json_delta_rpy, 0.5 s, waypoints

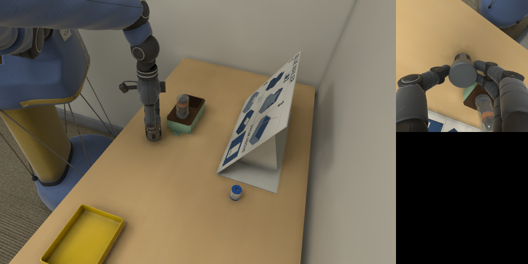R 477 -432 81, 0 0 -100, 0 100 0, 46, tips 0 -34 176, 15 33 178, -15 34 178. Base. Camera 524 -1115 686, 12 71 -69, 99 -12 5

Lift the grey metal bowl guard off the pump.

{"arm": {"position": {"x": -1.1, "y": 0.7, "z": -7.4}, "rotation": {"roll": 0.0, "pitch": -0.2, "yaw": 0.0}, "grip": 0.33, "thumb": {"thumb_x": 0.0, "thumb_y": -3.0, "thumb_z": 0.5}, "index": {"index_x": 0.0, "index_y": 3.4, "index_z": 0.2}, "middle": {"middle_x": 0.0, "middle_y": 3.4, "middle_z": 0.2}}, "base": {"forward": 0.0, "left": 0.1, "turn_left": 0.0}}
